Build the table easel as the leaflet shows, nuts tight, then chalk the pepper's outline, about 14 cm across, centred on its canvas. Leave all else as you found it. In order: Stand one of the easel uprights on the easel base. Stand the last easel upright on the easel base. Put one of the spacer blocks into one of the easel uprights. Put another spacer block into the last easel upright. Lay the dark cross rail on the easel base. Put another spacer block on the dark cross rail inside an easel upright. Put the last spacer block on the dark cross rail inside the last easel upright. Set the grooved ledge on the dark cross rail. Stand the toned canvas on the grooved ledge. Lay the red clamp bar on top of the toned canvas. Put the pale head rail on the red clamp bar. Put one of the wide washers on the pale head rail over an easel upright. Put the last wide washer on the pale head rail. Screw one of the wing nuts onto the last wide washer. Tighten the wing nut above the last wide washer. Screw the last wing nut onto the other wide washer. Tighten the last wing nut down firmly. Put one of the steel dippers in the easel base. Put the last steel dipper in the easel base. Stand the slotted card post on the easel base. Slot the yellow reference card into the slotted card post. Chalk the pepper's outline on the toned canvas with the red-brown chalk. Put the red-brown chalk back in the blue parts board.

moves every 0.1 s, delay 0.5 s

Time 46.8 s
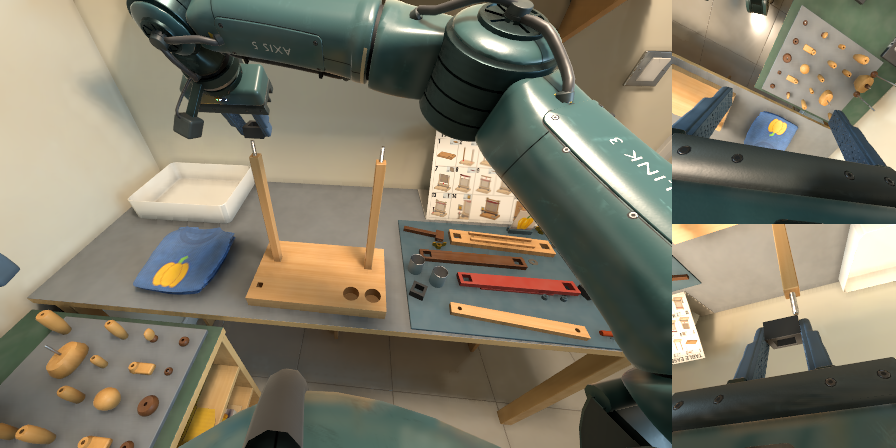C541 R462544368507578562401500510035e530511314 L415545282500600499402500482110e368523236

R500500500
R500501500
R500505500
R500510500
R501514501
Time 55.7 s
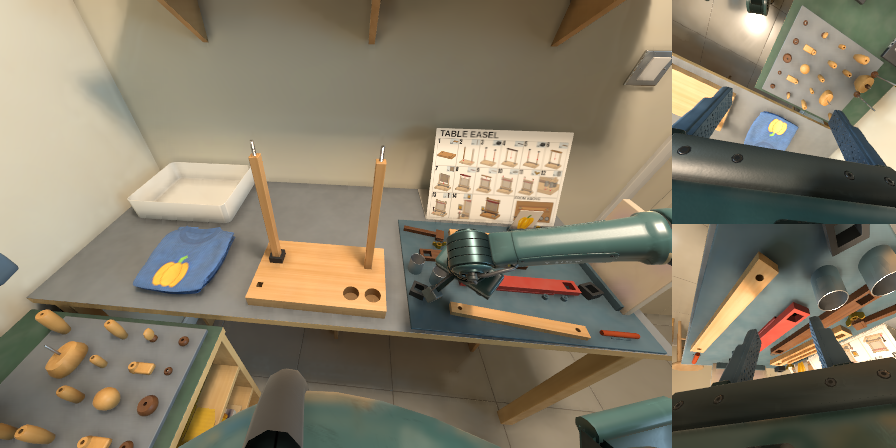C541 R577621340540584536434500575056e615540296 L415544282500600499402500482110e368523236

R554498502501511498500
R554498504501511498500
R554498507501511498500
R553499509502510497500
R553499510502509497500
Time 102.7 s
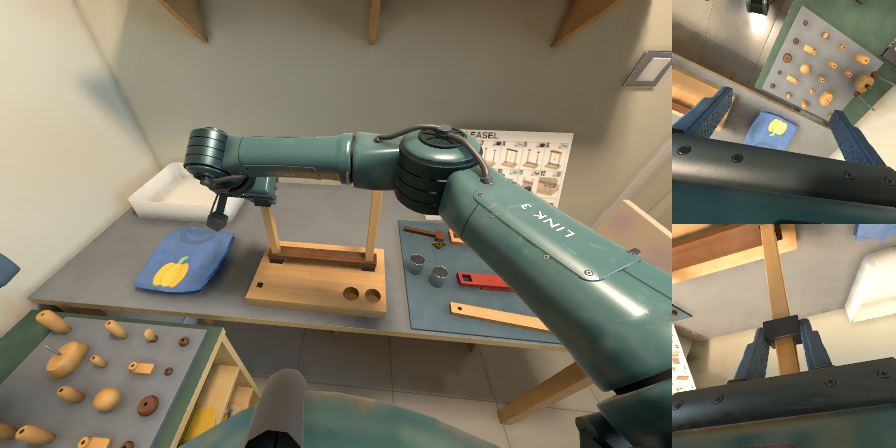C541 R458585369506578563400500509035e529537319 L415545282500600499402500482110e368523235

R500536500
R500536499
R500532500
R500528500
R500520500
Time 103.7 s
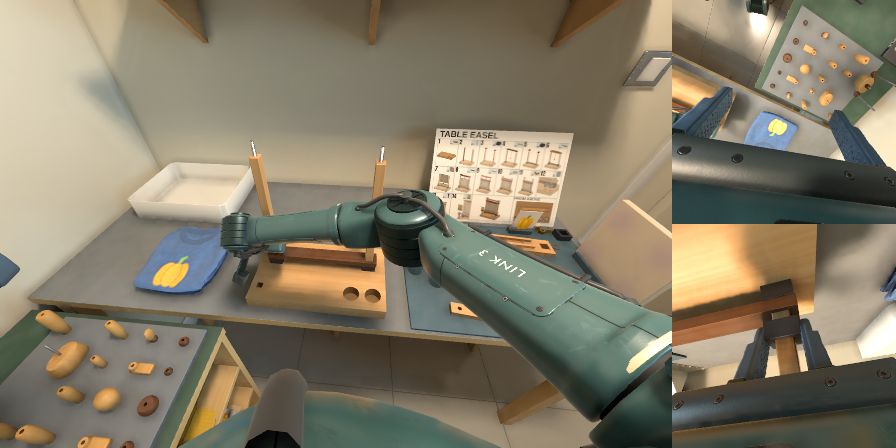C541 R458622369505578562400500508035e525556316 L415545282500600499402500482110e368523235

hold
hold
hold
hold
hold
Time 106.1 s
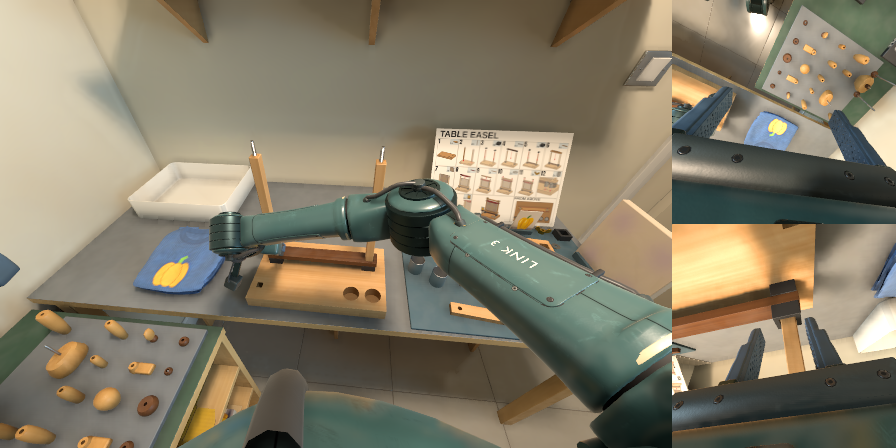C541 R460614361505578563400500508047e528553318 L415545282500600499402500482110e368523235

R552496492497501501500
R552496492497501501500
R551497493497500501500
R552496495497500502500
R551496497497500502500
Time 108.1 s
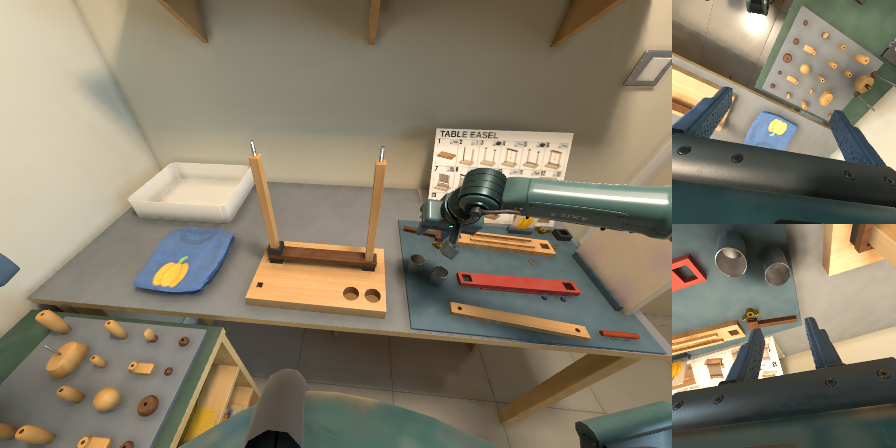C541 R557605365497587549401491509047e617540294 L415545282500600499402500482110e368523235

B500497501
B499494502
B498490503
B498487504
B498484505
B498481506
B497478506
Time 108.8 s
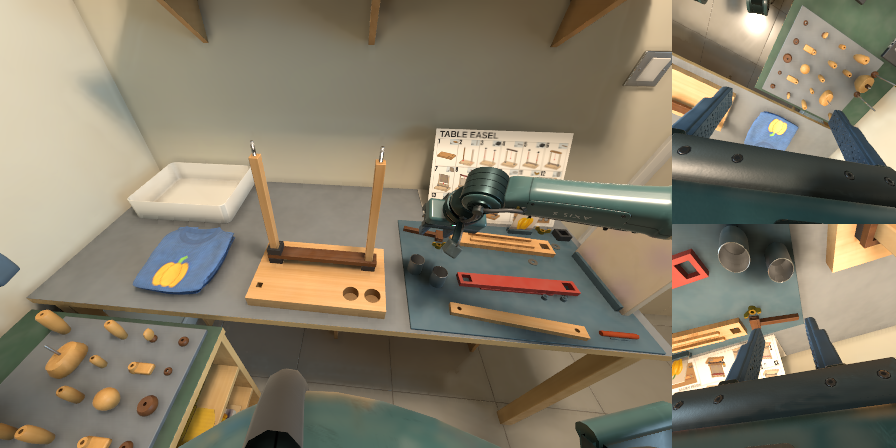C541 R558605365497587549401491509047e618540293 L415545282500600499402500482110e368523236

B497475507
B496472508
B496471509
B496469509
B496466510
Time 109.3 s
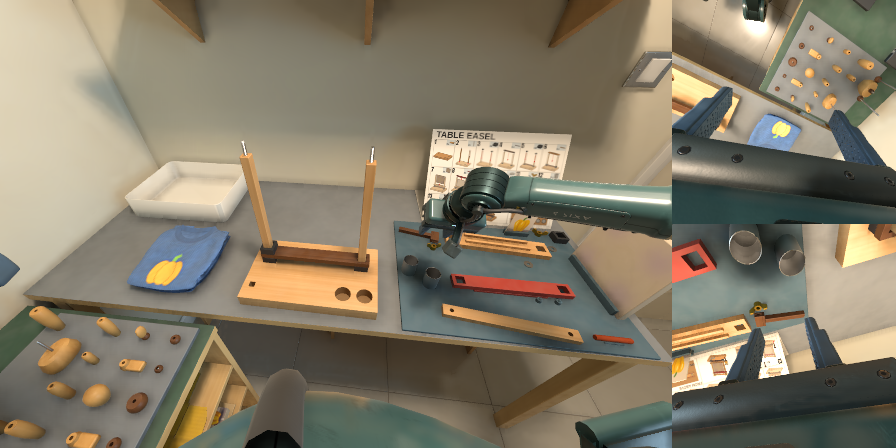C541 R558605365497587549401491509047e618540293 L415545282500600499402500482110e368523235

B495464511
B495463511
B495462511
B495461512
B495461512
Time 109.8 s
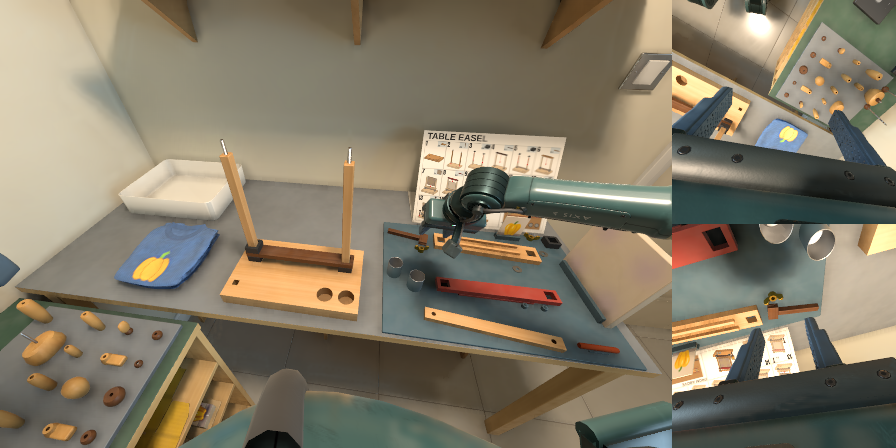C541 R558605365497587549401491509047e618540294 L415545282500600499402500482110e368523236

B495461512
B495461511
B495461511
B495461512
B496462512
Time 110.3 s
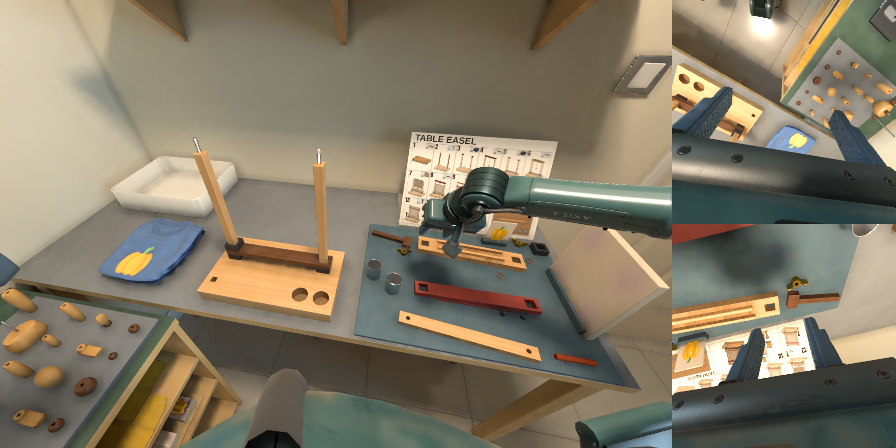C541 R558605365497587549401491509047e618540293 L415545282500600499402500482110e368523235

B496464511
B495465510
B495467510
B496468509
B497470509
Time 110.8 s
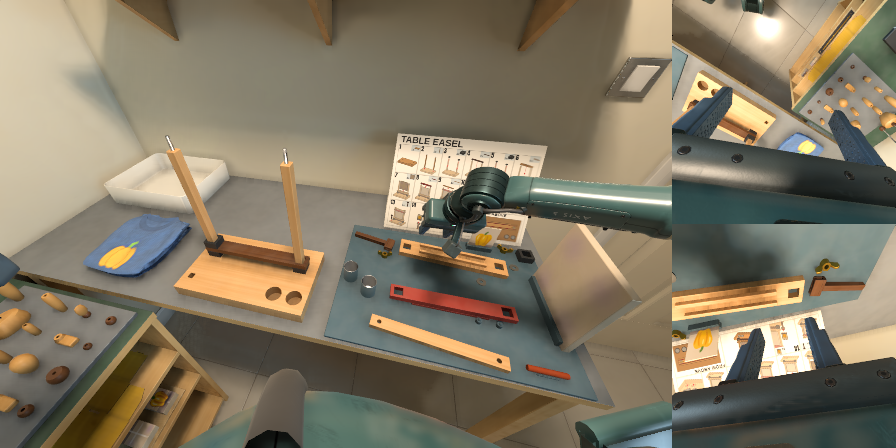C541 R558605365497587549401491509047e618540293 L415545282500600499402500482110e368523235

B497473508
B497476507
B497478507
B497480506
B497484505
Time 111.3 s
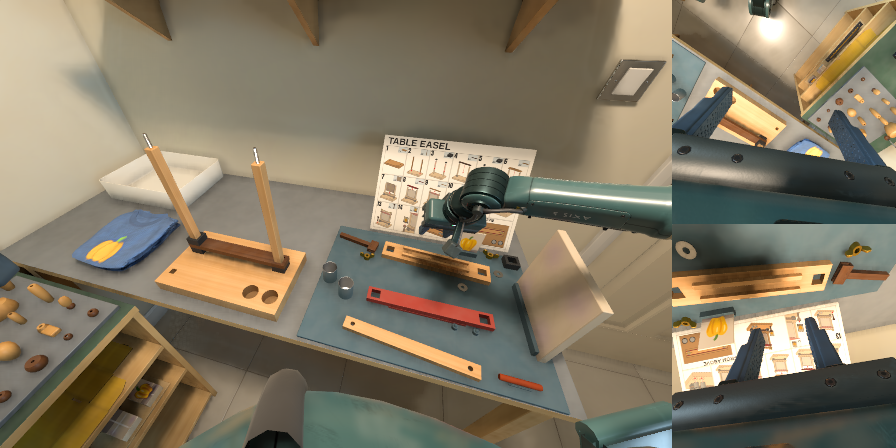C541 R558605365497587549401491509047e619540294 L415545282500600499402500482110e369523235

B498487504
B499490503
B499494502
hold
hold
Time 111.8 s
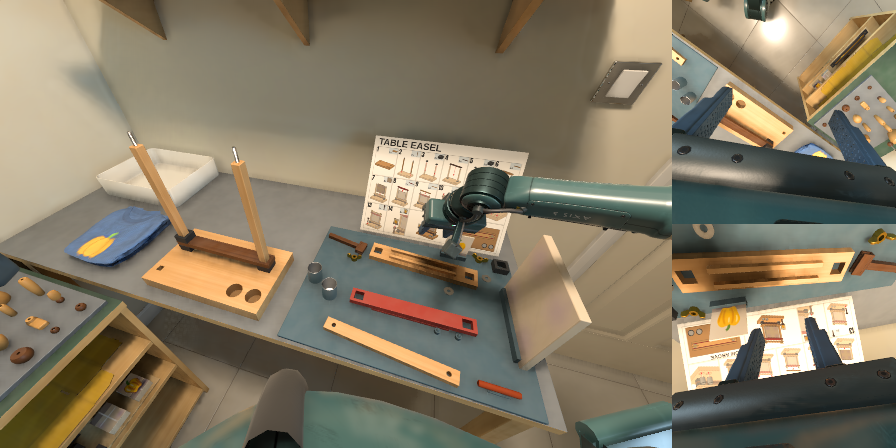C541 R558605365497587549401491509047e618540293 L415545282500600499402500482110e368523235

hold
hold
hold
hold
hold
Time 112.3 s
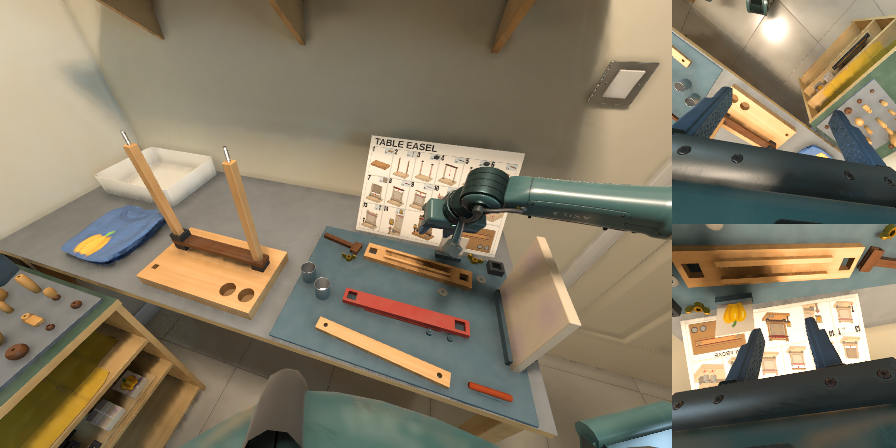C541 R557605365497587549401491509047e618540293 L415544282500600499402500482110e368523235

hold
R501500501500502501500
R502500503500506503500
R504499505499510505500
R506499506499513506500
R507499507499516507500
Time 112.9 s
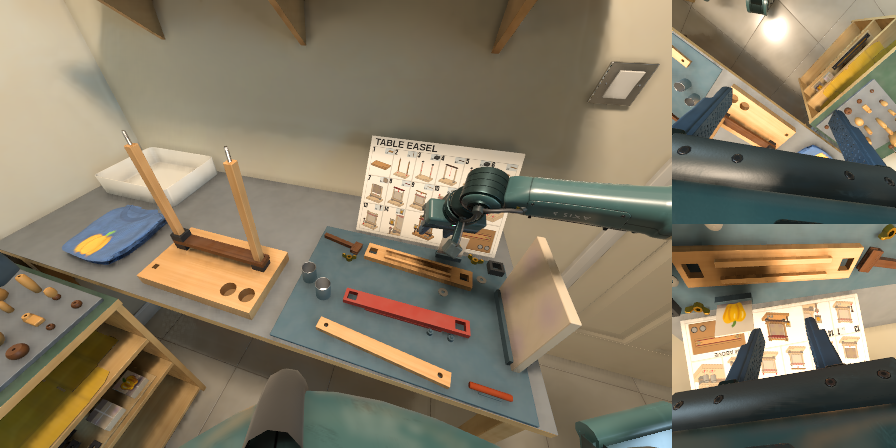C541 R558605365497587549401491509047e618540293 L415545282500600499402500482110e368523235

R508499509498520509500e499505501
R510499510498523511500e499507501
R512500511498526513500e499509500
R514499511498530514500e499509500
R515500511497533515500e498506502
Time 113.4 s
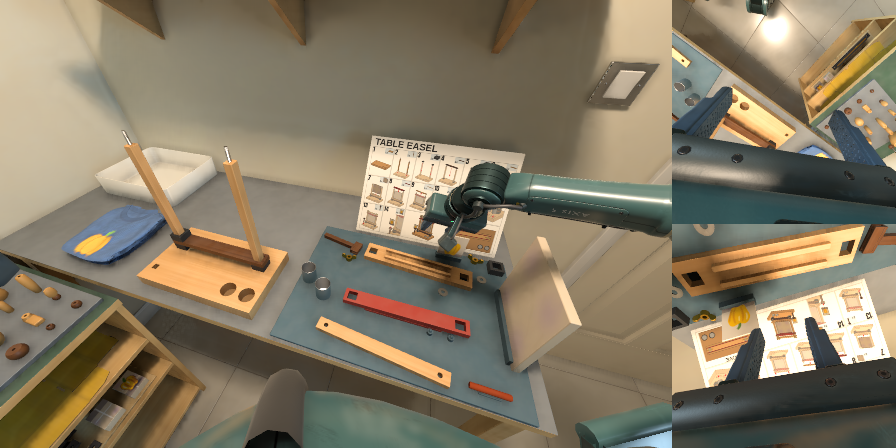C541 R560605367498588548405484525047e618541294 L415545282500600499402500482110e368523235

R516501511497535516500e498507502
R517500511497538518500e499509500
R519501509496540519500e499508500
R520502508495542519500e498509501
R520503507495544520500e499511499
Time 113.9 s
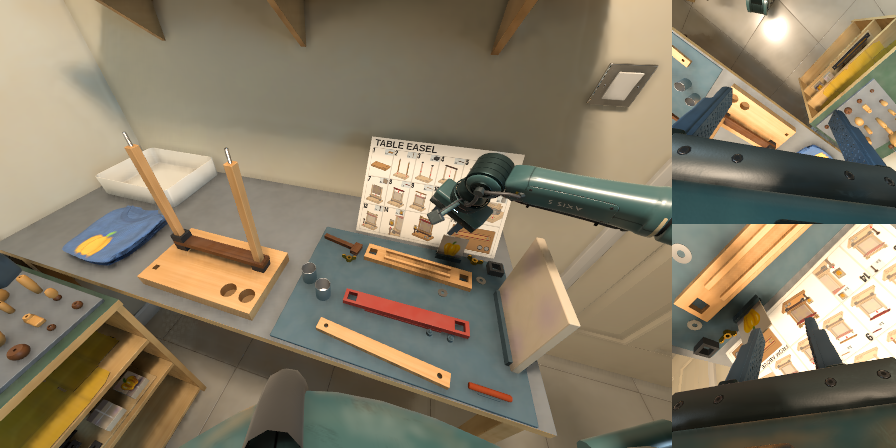C541 R566605373500590545434467567047e617545294 L415545282500600499402500482110e368523235

R521505506494546520500e499512498
R523506504493548520500e499511498
R522507502492548520500e499511498
R522508500492549520500e500510497
R523509498491550520500e500511496
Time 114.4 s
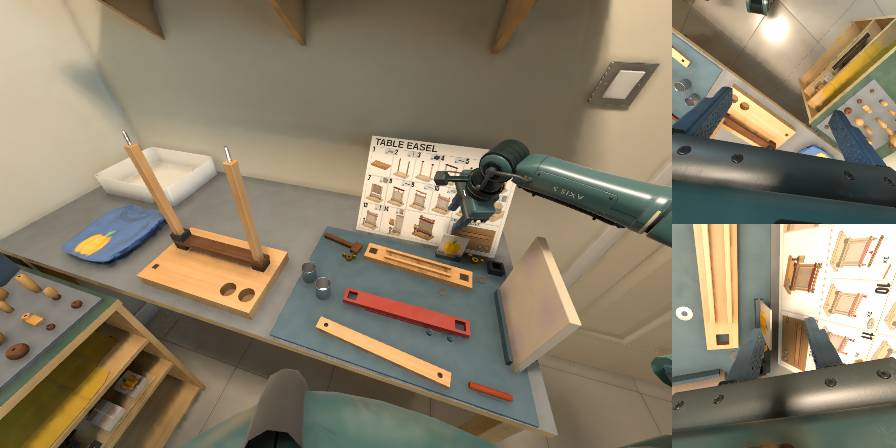C541 R576605379499593537510464593047e616549295 L415545282500600499402500482110e368523235

R523509496489549520500e500511495
R522510494488548519500e499512497
R521511493487548518500e499512496
R520511491487546518500e501510494
R520511490486545518500e501509495
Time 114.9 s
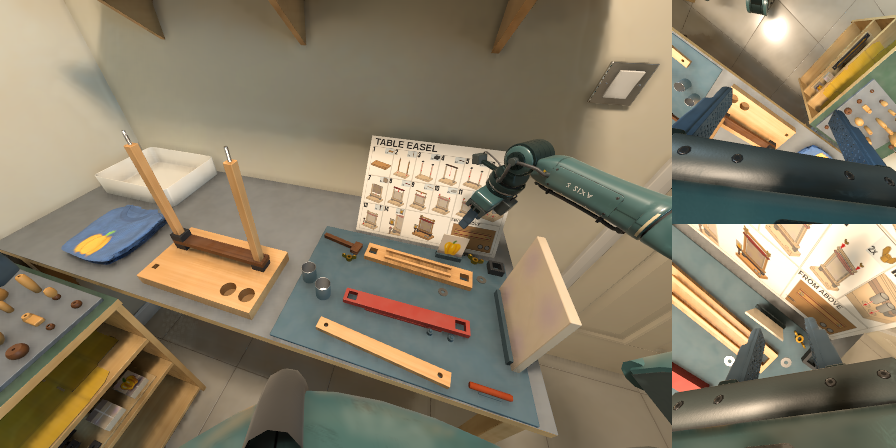C541 R588609380491596527588495548047e616555294 L415545282500600499402500482110e368523235

R519511489485543517500e500509495
R517512489485541516500e500509495
R516512489485538515500e499510495
R515510489485535514500e499508495
R514509488486532513500e501507495
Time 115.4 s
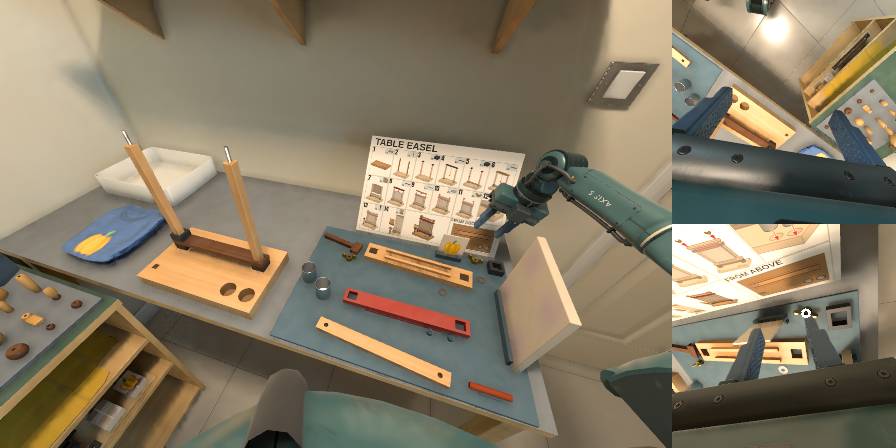C541 R599615376476595518587529460047e616561291 L415545282500600499402500482110e368523235

R513508489487529512500e501506494
R511508490488526510500e501505496
R509507490488523509500e500505496
R508506491490519508500
R506505493492515507500
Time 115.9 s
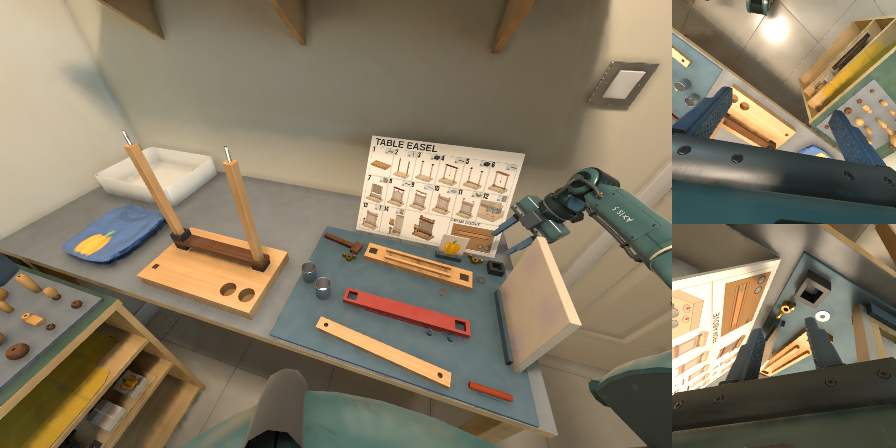C541 R608621370460591515527527408047e615566289 L415545282500600499402500482110e368523235

R505504495494512506500
R504503496496508504500
R502501498497505502500
R501500499
hold
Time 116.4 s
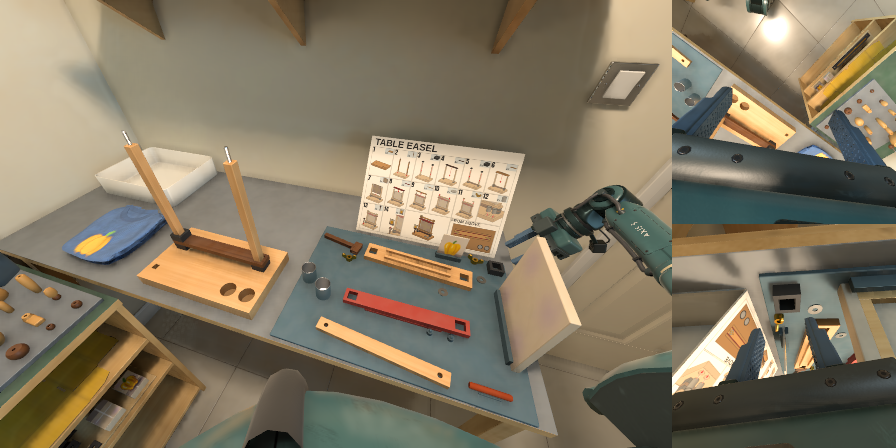C541 R614625365451586516479506402047e616569286 L415545282500600499402500482110e368523235

hold
R498506501500499500509
R496514501
R493521502
R493525502
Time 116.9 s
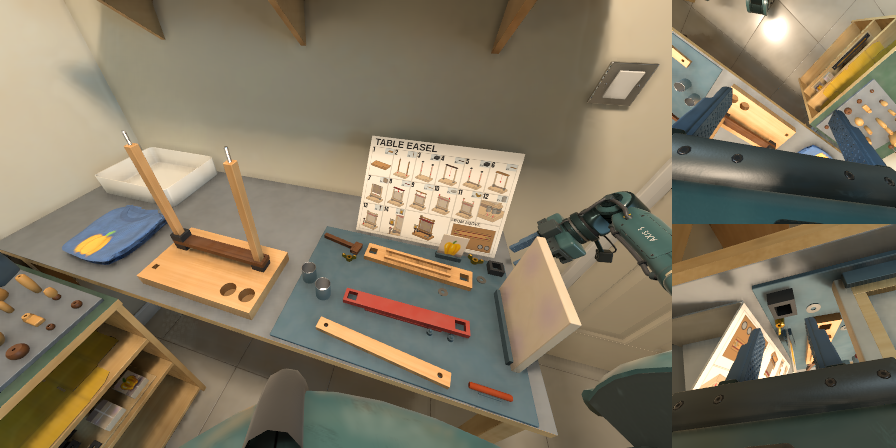C541 R615626364449584516470500405047e616569285 L415545282500600499402500482110e368523235

R494522502
R495516502
R496512501
R498510501
R499506500
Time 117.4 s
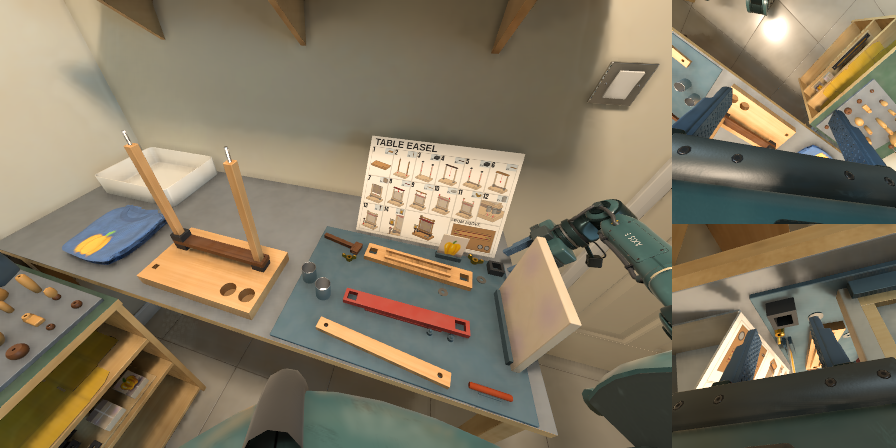C541 R613634364448584515471500404056e613572288 L415545282500600499402500482110e368523235

hold
hold
R500500500501500500460
R500500500500500500460
R500500500500500500460
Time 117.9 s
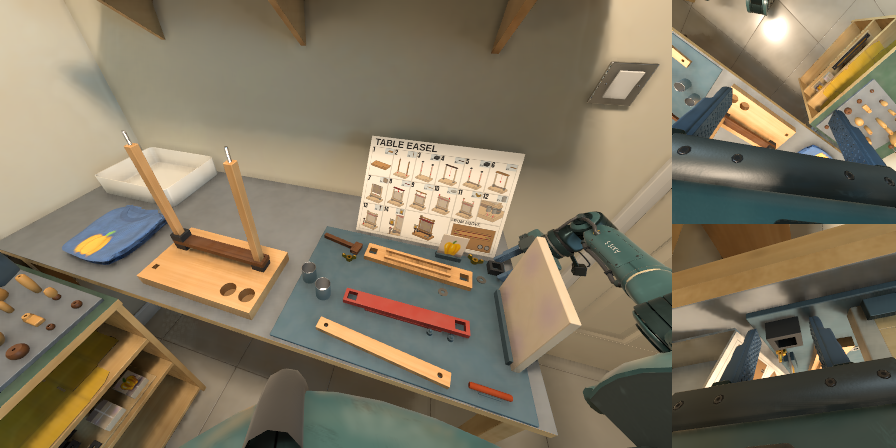C541 R611640365448584515471500404056e610574290 L415545282500600499402500482110e368523235

R500500501500500500460
R500500500500500500490
R500500500500500500490
R500500500500500500490
hold
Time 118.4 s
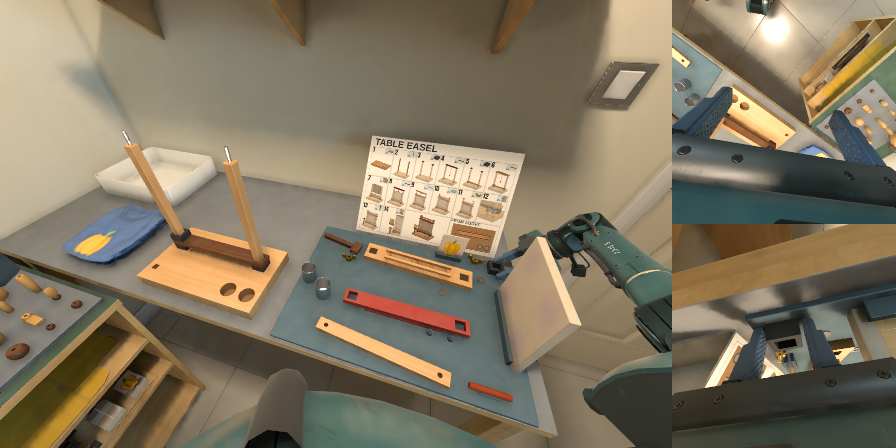C541 R611640365448584516471500404038e610574289 L415545282500600499402500482110e368523235

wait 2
R500493500
R499483501
R497471507
R492462514499499501500
R480459517497498503500
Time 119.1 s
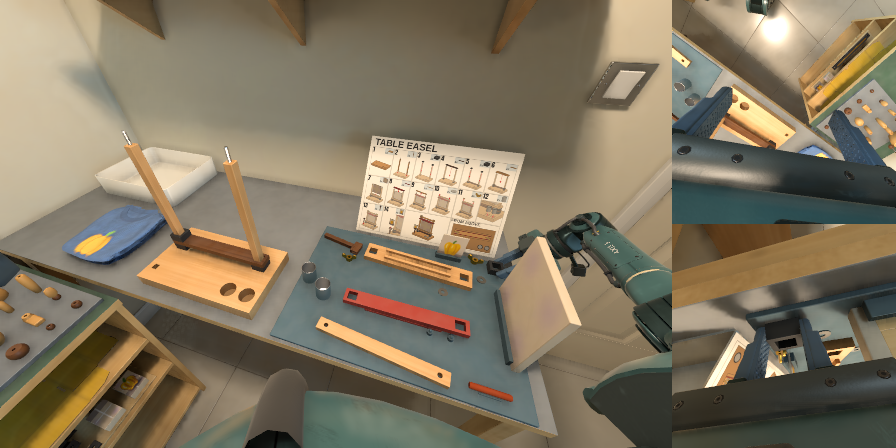C541 R611640365448584516471500404035e610574290 L415545282500600499402500482110e368523235

R469461514495497504500
R460466508494497504500e492499510
R454470502495497504500e496503504
R452474498495497504500e497504499
R451475496495497503500
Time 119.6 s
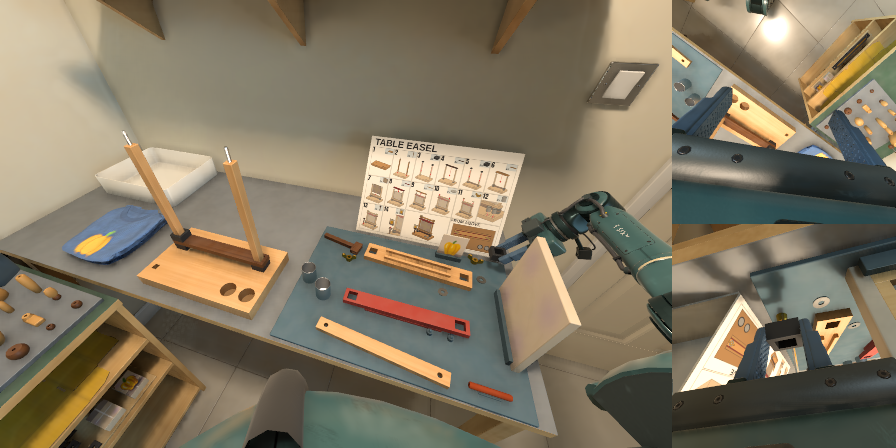C541 R608626369448584515472499404035e612570290 L415545282500600499402500482110e368523235

R450475496496497502500
R450475496497497501500
R451475496498498500500
R452476496499498499500
R452475496500499498500
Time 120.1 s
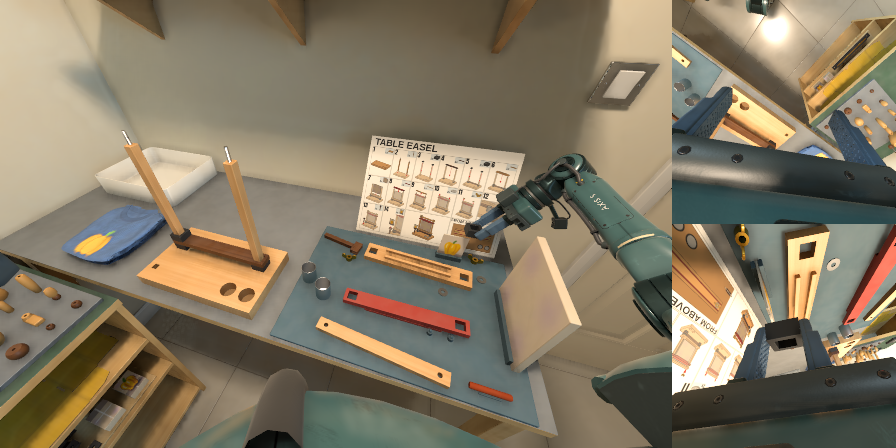C541 R585609371442581504477488403035e610569294 L415544282500600499402500482110e368523236

R452476497
R451476498501500498500
R452476498502501498500
R452475498502501498500e479499516
R453476498503502498500e476499517
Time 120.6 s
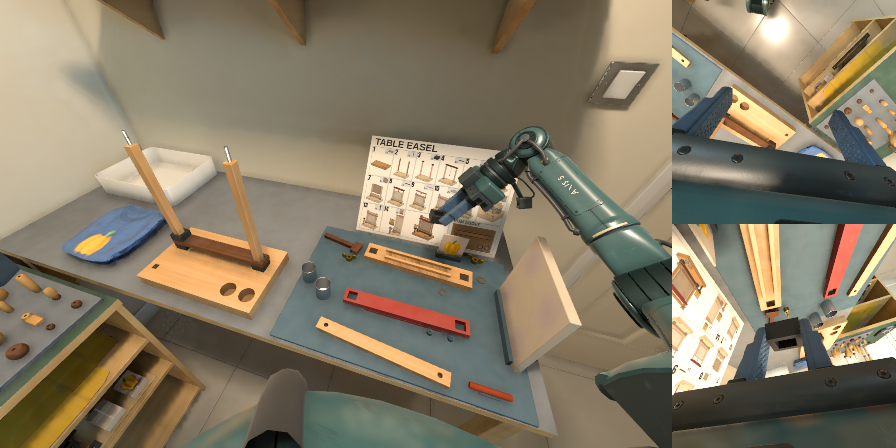C541 R556594368443582499481485403035e605569299 L415545282500600499402500482110e368523236

R452476498504503498500
R451476498505504498500
R451475499506504499500
R452475499506504500500
R452475499505504500500
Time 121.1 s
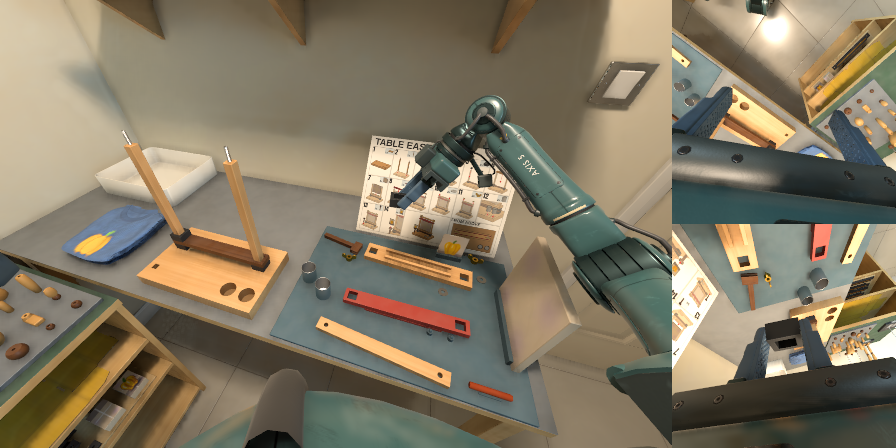C541 R532582367445584502479489403035e597568306 L415544282500600499402500482110e368523236

R451475498504503500500
R451476498502502500500
R452476498
R451475497
R451475497e454482507
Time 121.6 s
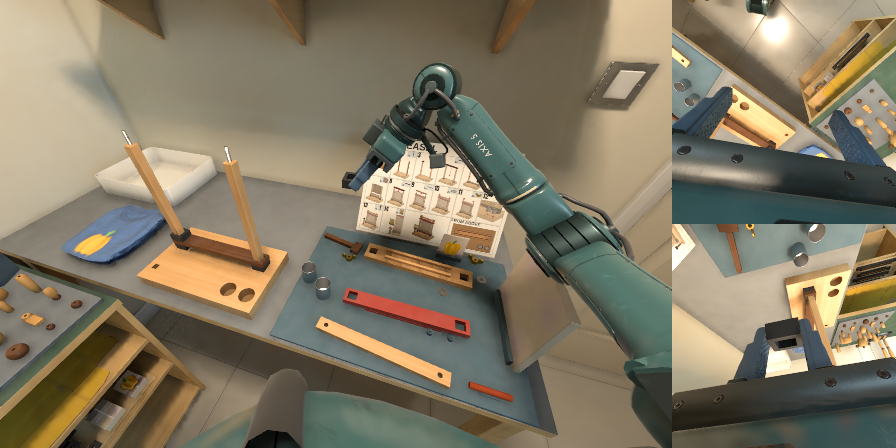C541 R506569366448584514472499404035e583565315 L415545282500600499402500482110e368523236

R451475497e448484503
R452475497e450482499
R453476497e455477496
R455478497
R463487497
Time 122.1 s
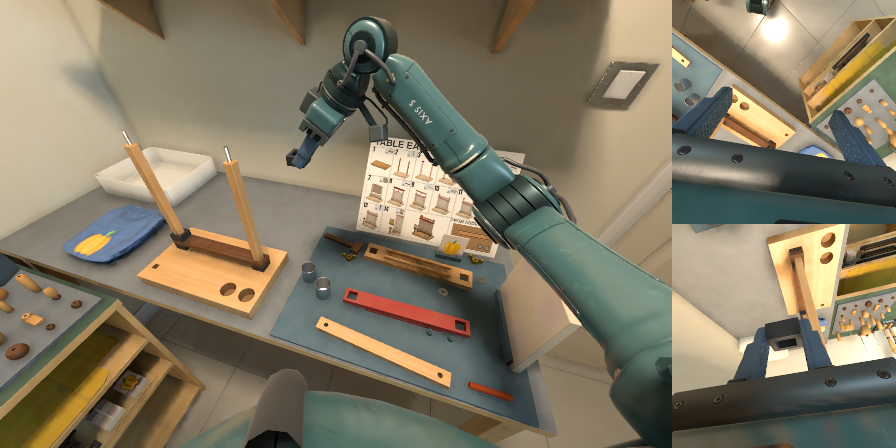C541 R479555364449584518470501405035e562555322 L415545282500600499402500482110e368523235

R473498498
R486507500501500501500
R496511500
R501508501
R501503500
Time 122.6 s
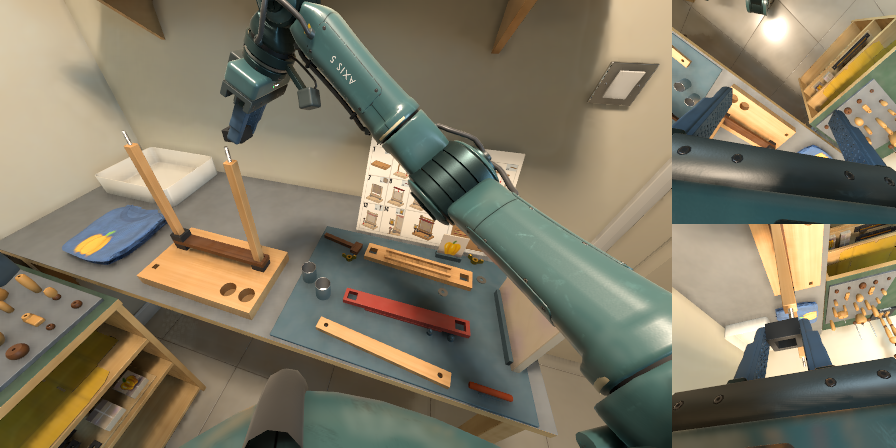C541 R454543362449584518469501405035e537543322 L415545282500600499402500482110e368523236

hold
hold
R500509501
R500517501
R500519501
